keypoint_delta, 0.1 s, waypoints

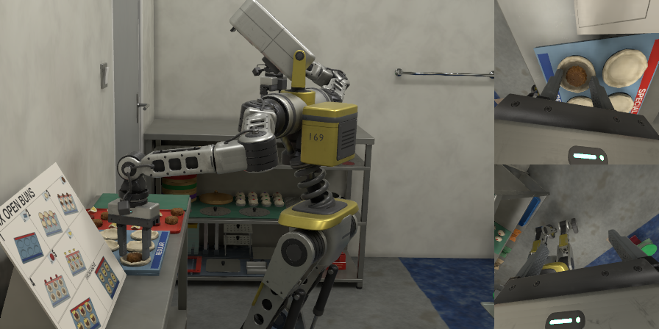R 98 294 2269, 0 100 0, 52 0 85, 110. L -252 532 1444, 0 100 0, -95 0 31, 49. Camera 1429, 1 21 98, 100 -3 0

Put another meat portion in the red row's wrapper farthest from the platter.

R500500500501500500499500501 L500483503499500499499500499
